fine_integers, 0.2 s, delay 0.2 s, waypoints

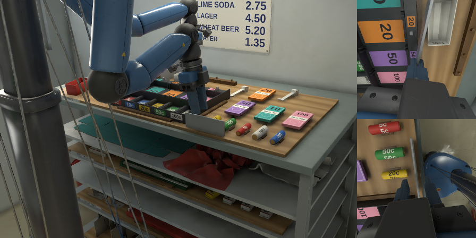R 287 -257 90, 1 -17 -99, -100 -6 0, 34. L 589 -11 129, 0 0 -100, 97 -22 0, 3. Base. Camera -600 -883 514, 72 58 -39, 61 -79 -5
28749,-25748,9007,21933,-20707,1882,3358,58886,-1101,12916,24530,19561,2,263,0,0,0

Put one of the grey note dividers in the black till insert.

28745,-25742,9011,21933,-20706,1886,3358,56062,-975,13066,27143,15733,-7,0,15,12,3
